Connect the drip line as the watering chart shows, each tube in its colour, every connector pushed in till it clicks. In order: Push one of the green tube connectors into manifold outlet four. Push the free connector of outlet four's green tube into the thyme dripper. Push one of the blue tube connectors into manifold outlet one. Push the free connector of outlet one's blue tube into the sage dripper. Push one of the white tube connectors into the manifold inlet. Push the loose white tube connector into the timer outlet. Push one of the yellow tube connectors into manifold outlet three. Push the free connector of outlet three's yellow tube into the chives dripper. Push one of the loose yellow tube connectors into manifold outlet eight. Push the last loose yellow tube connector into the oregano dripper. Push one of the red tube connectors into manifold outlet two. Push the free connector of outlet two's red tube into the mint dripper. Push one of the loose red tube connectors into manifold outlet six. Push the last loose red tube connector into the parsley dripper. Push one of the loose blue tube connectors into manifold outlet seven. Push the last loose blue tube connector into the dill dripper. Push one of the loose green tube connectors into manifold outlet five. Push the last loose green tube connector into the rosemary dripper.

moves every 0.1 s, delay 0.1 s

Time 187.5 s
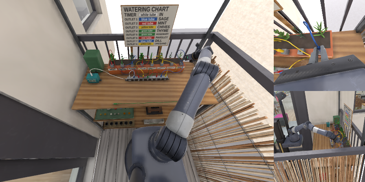C554 R613633441479571567596500530011e581578331

R506503502
R505507501
R501509499
R494507497
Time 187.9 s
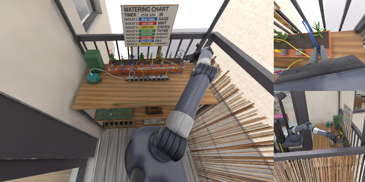C554 R615636441479571567595500530011e582581332

R489503494
R486500493
R488501494
R495500498
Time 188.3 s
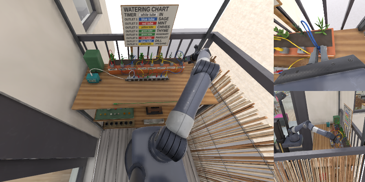C554 R609636439479571567595500530011e580574330

R504499503
R509500505
R509500505
hold
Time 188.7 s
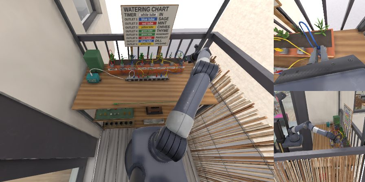C554 R613636441479571567595500530011e581578331

R501500500
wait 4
R500501499
R500502499
R500504499
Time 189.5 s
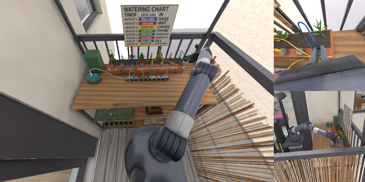C554 R613636441479571567595500530011e581578331

R500505499
R500506500
R500509500
R500511499
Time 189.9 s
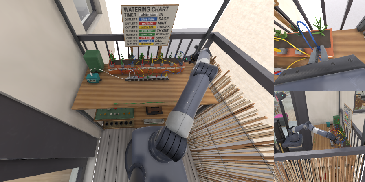C554 R613638441479571568595500530011e582579332

R500512499
R500513499
hold
hold
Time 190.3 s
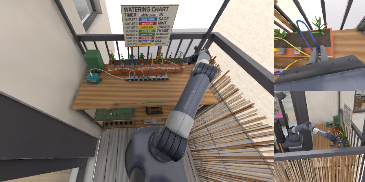C554 R613639441478570568595500530011e582579332

R500504499
R500500499
R500499499
hold
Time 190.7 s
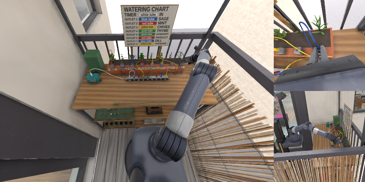C554 R613639441479571567595501530011e582579331

hold
R500499499500500499514
R500499499500500500509
hold
R500501499500500500500
